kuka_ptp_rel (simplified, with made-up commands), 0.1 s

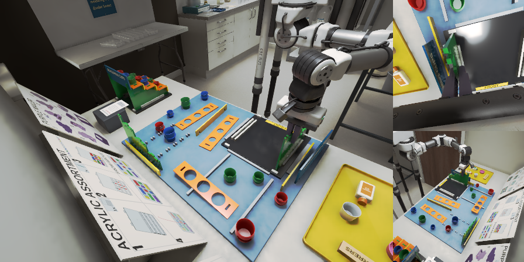R joints -78 92 83 112 -95 -98 153, 656 172 129, -5 0 -100, -12 -99 0, 5. Torso joints 671. Base. Camera 1145 234 554, -56 -51 -66, -61 79 -9

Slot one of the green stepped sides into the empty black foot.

PTP_REL {A1 -0.08, A2 -0.06, A3 0.00, A4 0.11, A5 0.12, A6 0.11, A7 -0.02}
GRIP(17.7)
